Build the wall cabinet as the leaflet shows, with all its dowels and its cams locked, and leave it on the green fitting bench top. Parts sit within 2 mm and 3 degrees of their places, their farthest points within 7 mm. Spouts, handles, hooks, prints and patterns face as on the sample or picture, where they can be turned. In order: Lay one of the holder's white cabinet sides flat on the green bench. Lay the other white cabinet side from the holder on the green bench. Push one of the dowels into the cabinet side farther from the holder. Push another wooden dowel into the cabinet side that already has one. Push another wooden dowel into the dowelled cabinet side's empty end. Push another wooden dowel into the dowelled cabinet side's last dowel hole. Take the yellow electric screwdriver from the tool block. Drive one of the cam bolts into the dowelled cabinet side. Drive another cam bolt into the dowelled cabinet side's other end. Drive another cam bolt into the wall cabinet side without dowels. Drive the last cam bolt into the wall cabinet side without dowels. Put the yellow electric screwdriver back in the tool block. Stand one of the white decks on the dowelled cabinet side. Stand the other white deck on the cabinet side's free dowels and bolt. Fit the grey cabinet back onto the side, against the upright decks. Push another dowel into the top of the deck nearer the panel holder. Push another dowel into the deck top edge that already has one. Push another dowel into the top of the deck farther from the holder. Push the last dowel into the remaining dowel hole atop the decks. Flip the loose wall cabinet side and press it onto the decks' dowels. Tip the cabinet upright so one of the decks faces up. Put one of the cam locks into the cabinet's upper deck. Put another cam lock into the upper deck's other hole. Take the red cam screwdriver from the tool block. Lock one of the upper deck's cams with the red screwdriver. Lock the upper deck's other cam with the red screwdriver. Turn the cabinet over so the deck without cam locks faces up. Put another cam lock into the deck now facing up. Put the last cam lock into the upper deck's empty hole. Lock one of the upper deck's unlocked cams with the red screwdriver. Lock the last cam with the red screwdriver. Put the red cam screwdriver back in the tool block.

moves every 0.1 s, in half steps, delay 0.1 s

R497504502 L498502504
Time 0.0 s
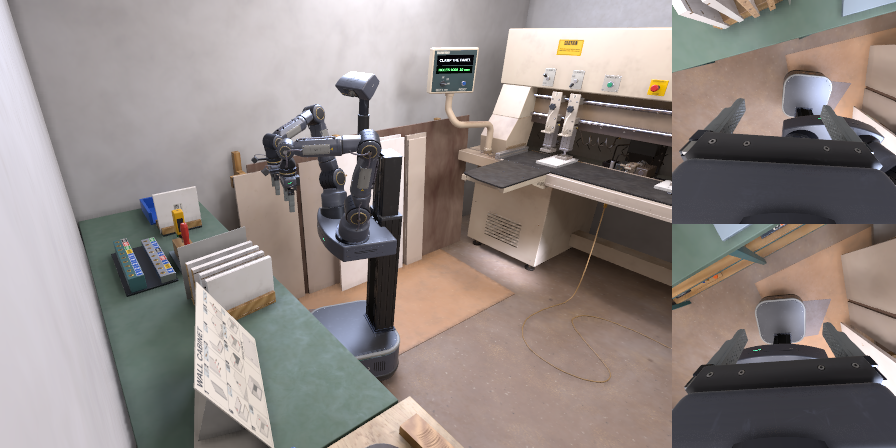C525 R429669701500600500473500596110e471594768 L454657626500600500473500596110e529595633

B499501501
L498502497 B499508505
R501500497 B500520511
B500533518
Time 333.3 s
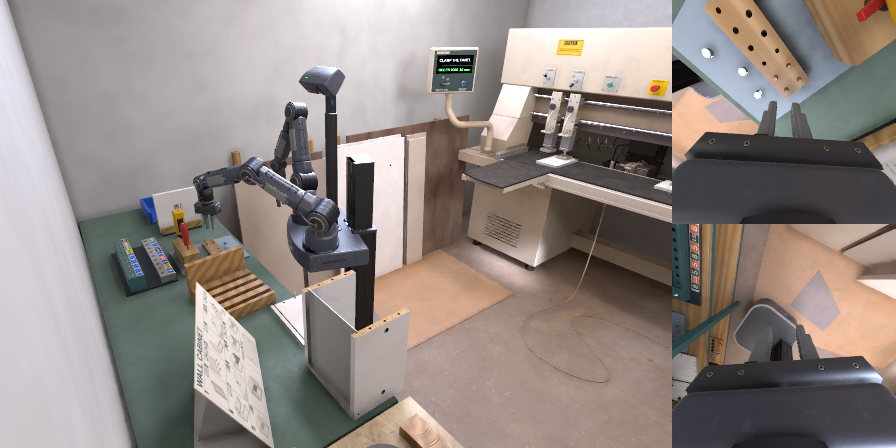C525 R425715766500600500550500586034e454586747 L352711681501600500402501520020e416627645

L500520500
L501506502
hold
hold
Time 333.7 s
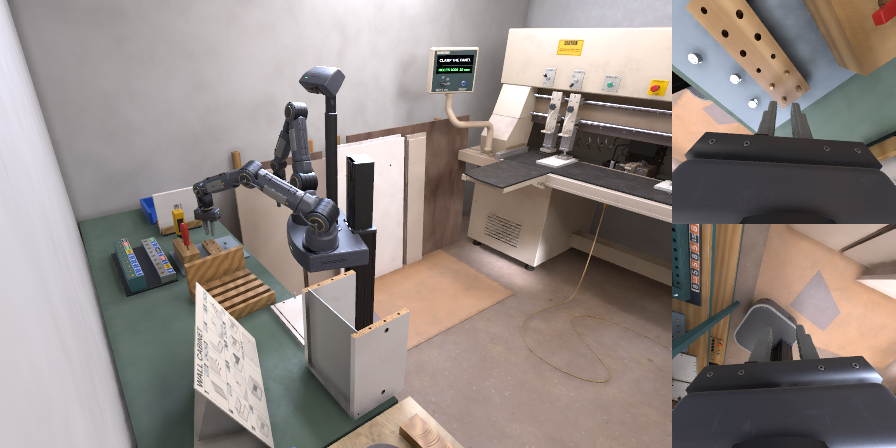C525 R425715766500600500550500586034e454586747 L351716680500600500402500520020e415629645

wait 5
L499502506
L500502507
hold
hold
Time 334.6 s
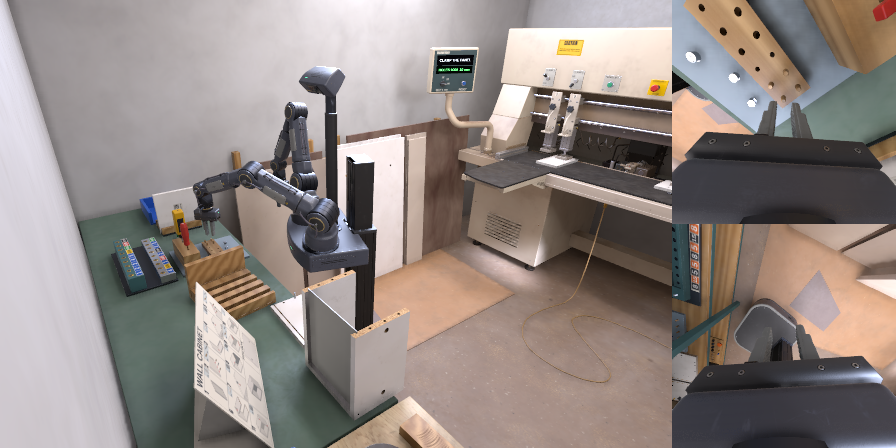C525 R425715766500600500550500586034e454586747 L351716680500600500402500520020e415630645

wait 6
L502514499498500501500
L501528497
L501534497
L500528500500498500480
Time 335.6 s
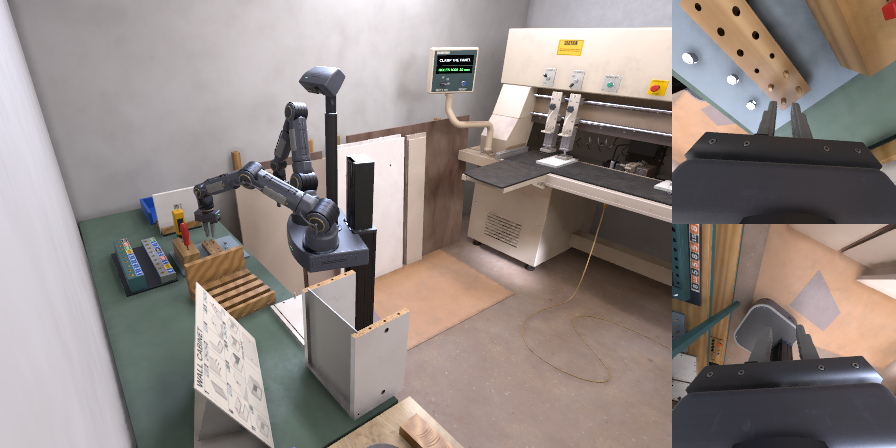C525 R425715766500600500550500586034e454586747 L351719680500600500402500520020e414631646

L501518502
L502508503
hold
L501500502
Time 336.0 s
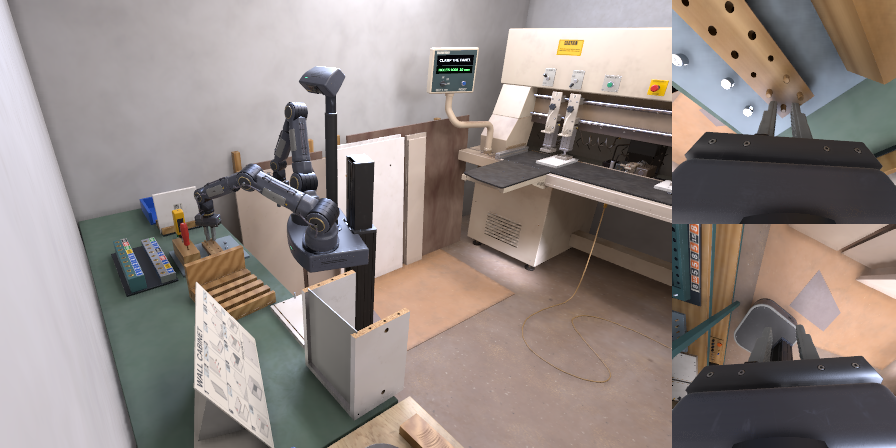C525 R425715766500600500550500586034e454586747 L351723680500600500402500519013e413633646

L501500502
hold
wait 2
L501482502
L501460502
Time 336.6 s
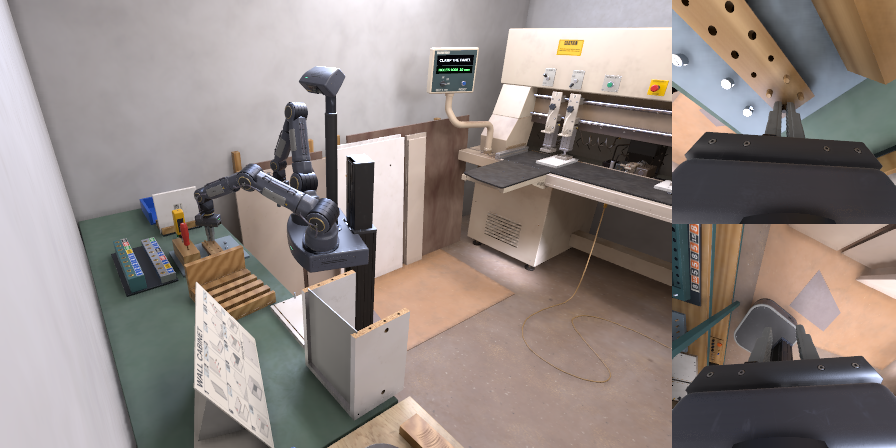C525 R425715766500600500550500586034e454586747 L351723680500600500402500519006e413633646

L504436500500502500500
L509424492
L523430469502506499500
L539440445503510498500
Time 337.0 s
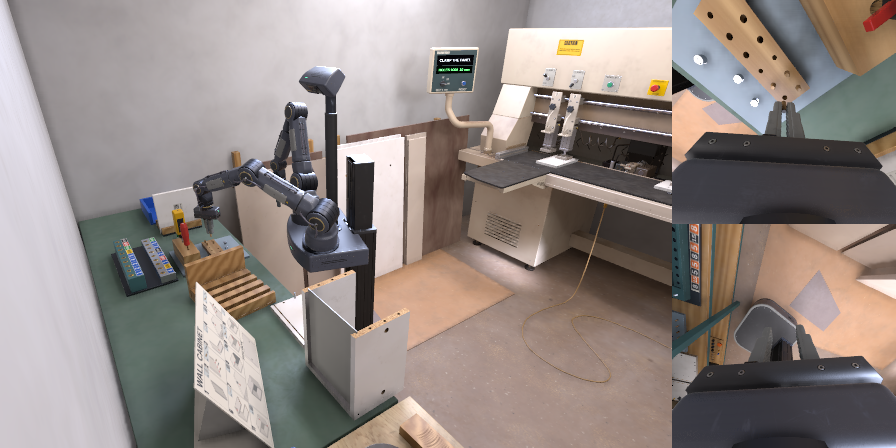C525 R425715766500600500550500586034e454586747 L351711679500600500402500520006e416626644

L549450427504512500500e538424425
L552454418504512500500e543428419
L555456414503510498500e547436421
L553460415502510499500
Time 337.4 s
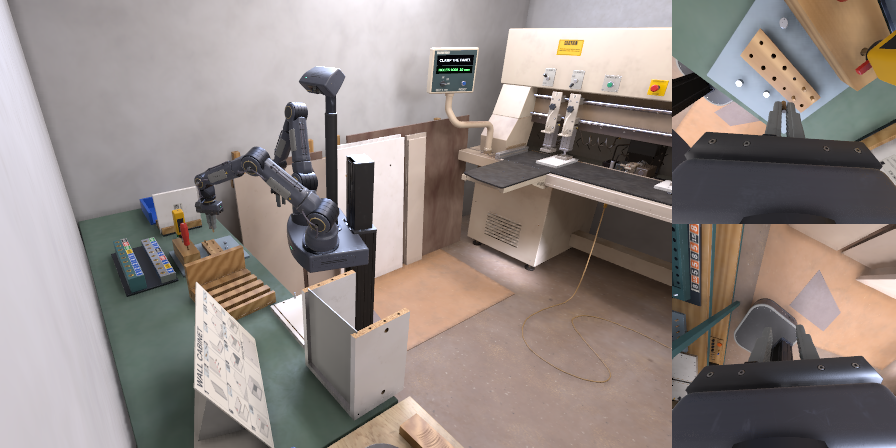C525 R425715766500600500550500586034e454586747 L361700664500600503404499528006e425610629

L553464415502510499500
L553464415502510499500
L555464414502508499500
L556466413503508501500
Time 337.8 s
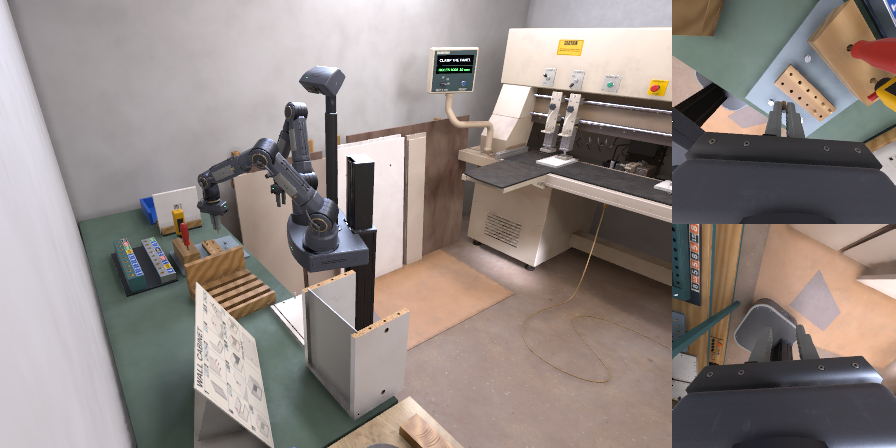C525 R425715766500600500550500586034e454586748 L372691644500600506406498535006e436598614

L558468412503508501500
L556468413502508499500
L556468413500508500500
L556470413500508500500
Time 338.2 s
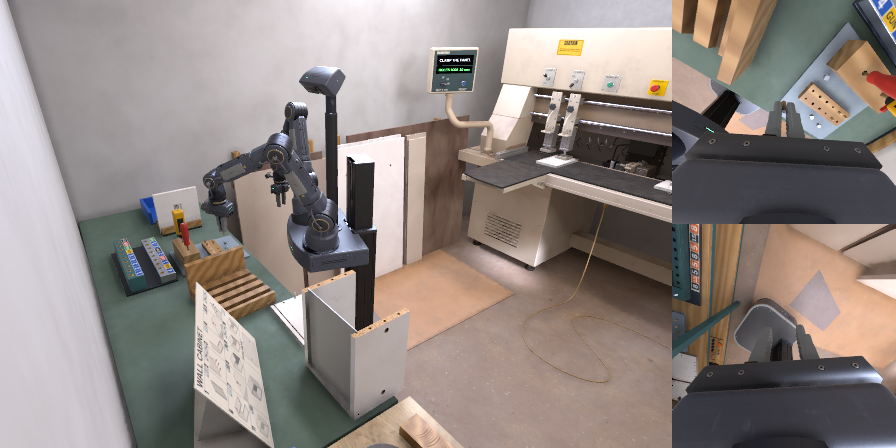C525 R425715766500600500550500586034e454586748 L384684625500600508409497540006e452591602

L557470415500508500500
L561470412500508500500
L562470414500506500500
L560472415500506500500
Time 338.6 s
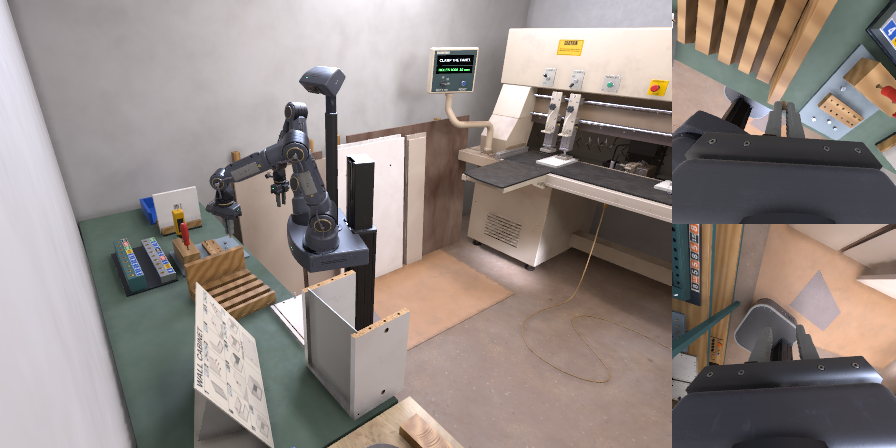C525 R425715766500600500550500586034e454586748 L397678605500600509411496546006e468588594

L561472417500508500500
L563472416501508502500
L563472416501506502500
L563474416498506501500
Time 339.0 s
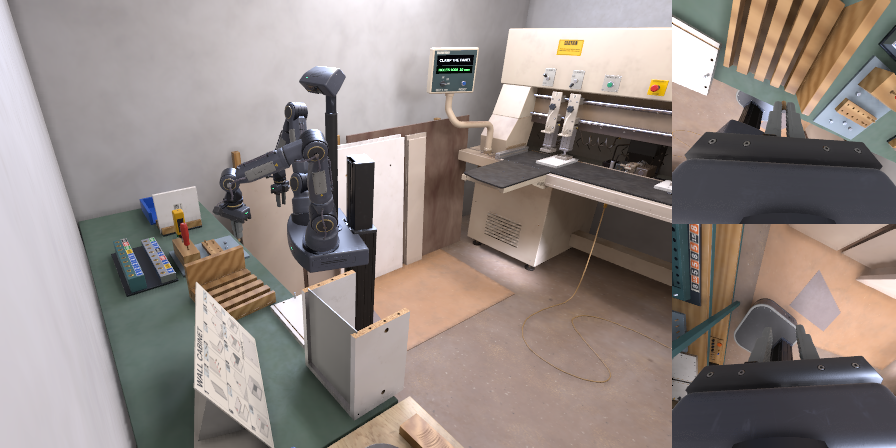C525 R425715766500600500550500586034e454586748 L408672589499600509414495550006e483586592

L564474418498508501500
L565474419498508501500
L567474418498508501500
L568474417498508501500
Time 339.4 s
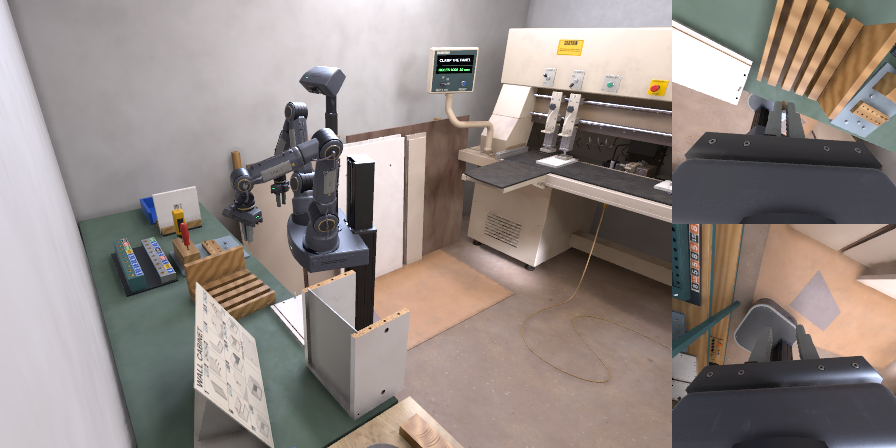C525 R426715766500600500550500586034e454586748 L424666568498600510417493555006e494586593

L566474421498508501500
L568474417497508499500
L571476418497508499500
L569476422498508501500
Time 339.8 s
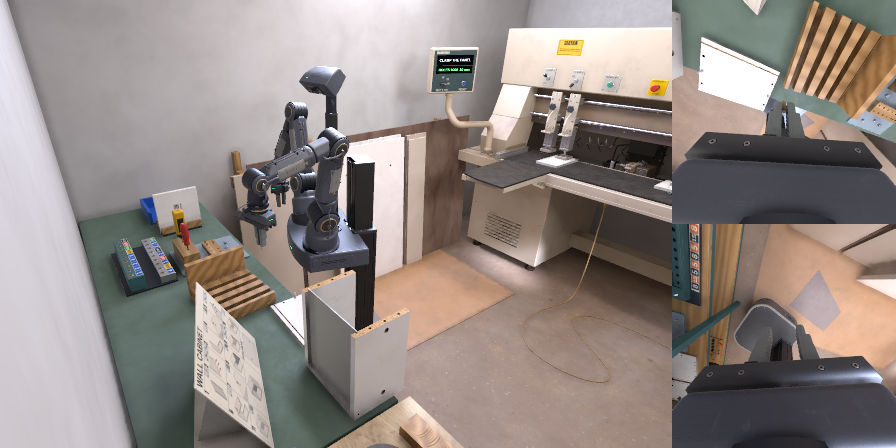C525 R426715766500600500550500586034e454586748 L439660549498600509421493560006e498586595

L571476421498508501500
L571478421497508499500
L573478421497510499500
L573478421496510500500
